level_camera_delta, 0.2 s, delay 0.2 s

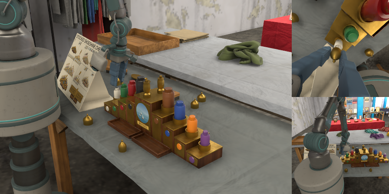R -150 488 1361, -18 98 10, -54 -1 -84, 28. Base. Camera 1340, -1 38 92, 100 3 0

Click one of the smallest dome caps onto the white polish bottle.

R498517497500500500474
